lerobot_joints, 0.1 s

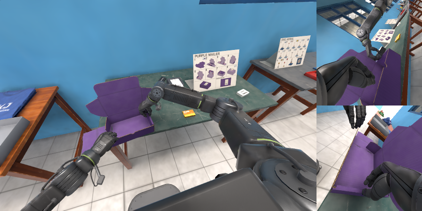R joints 62 33 -71 92 78 -65 -21, 517 -58 868, -4 -11 -99, 29 95 -12, 8, tips 11 22 104, 17 42 104, 3 45 104, -11 40 102, -23 42 92. L joints -6 56 -32 140 1 -29 25, 397 113 893, 57 -22 -79, -51 66 -56, 0, tips 13 -34 105, 18 -43 106, 4 -42 105, -10 -42 102, -23 -44 91. Torso joints 705. Base. Camera 127 -21 1374, 65 -19 -74, -27 -96 0
{"right_j1.pos": 62.1, "right_j2.pos": 33.4, "right_j3.pos": -70.6, "right_j4.pos": 92.2, "right_j5.pos": 77.7, "right_j6.pos": -65.2, "right_j7.pos": -20.6, "right_grip.pos": 10, "right_thumb_x.pos": 10.9, "right_thumb_y.pos": 22.2, "right_thumb_z.pos": 104.2, "right_index_x.pos": 17.4, "right_index_y.pos": 41.7, "right_index_z.pos": 104.1, "right_middle_x.pos": 3.3, "right_middle_y.pos": 44.7, "right_middle_z.pos": 104.1, "right_ring_x.pos": -10.6, "right_ring_y.pos": 40.5, "right_ring_z.pos": 102.3, "right_little_x.pos": -23.5, "right_little_y.pos": 41.7, "right_little_z.pos": 91.8, "left_j1.pos": -6.4, "left_j2.pos": 55.5, "left_j3.pos": -31.6, "left_j4.pos": 139.8, "left_j5.pos": 0.6, "left_j6.pos": -29.1, "left_j7.pos": 25.3, "left_grip.pos": 0, "left_thumb_x.pos": 12.7, "left_thumb_y.pos": -33.5, "left_thumb_z.pos": 105.2, "left_index_x.pos": 17.6, "left_index_y.pos": -42.7, "left_index_z.pos": 105.7, "left_middle_x.pos": 3.6, "left_middle_y.pos": -41.8, "left_middle_z.pos": 105.3, "left_ring_x.pos": -10.4, "left_ring_y.pos": -41.9, "left_ring_z.pos": 102.0, "left_little_x.pos": -22.7, "left_little_y.pos": -43.6, "left_little_z.pos": 91.3, "t1.pos": 704.9, "forward.pos": 0.0, "left.pos": 0.0, "turn_left.pos": 0.0}

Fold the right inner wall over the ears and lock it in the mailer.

{"right_j1.pos": 61.3, "right_j2.pos": 33.5, "right_j3.pos": -70.5, "right_j4.pos": 91.7, "right_j5.pos": 77.9, "right_j6.pos": -64.1, "right_j7.pos": -21.6, "right_grip.pos": 0, "right_thumb_x.pos": 16.9, "right_thumb_y.pos": 59.1, "right_thumb_z.pos": 87.2, "right_index_x.pos": 16.4, "right_index_y.pos": 26.7, "right_index_z.pos": 96.1, "right_middle_x.pos": 4.3, "right_middle_y.pos": 36.7, "right_middle_z.pos": 100.1, "right_ring_x.pos": -10.6, "right_ring_y.pos": 40.4, "right_ring_z.pos": 102.3, "right_little_x.pos": -23.4, "right_little_y.pos": 41.6, "right_little_z.pos": 91.8, "left_j1.pos": -6.0, "left_j2.pos": 55.5, "left_j3.pos": -31.8, "left_j4.pos": 139.5, "left_j5.pos": 0.9, "left_j6.pos": -29.0, "left_j7.pos": 25.3, "left_grip.pos": 0, "left_thumb_x.pos": 14.7, "left_thumb_y.pos": -49.5, "left_thumb_z.pos": 98.2, "left_index_x.pos": 16.6, "left_index_y.pos": -33.7, "left_index_z.pos": 101.7, "left_middle_x.pos": 3.6, "left_middle_y.pos": -37.8, "left_middle_z.pos": 103.3, "left_ring_x.pos": -10.4, "left_ring_y.pos": -41.9, "left_ring_z.pos": 101.7, "left_little_x.pos": -22.7, "left_little_y.pos": -43.5, "left_little_z.pos": 91.3, "t1.pos": 704.7, "forward.pos": 0.1, "left.pos": -0.1, "turn_left.pos": 0.0}
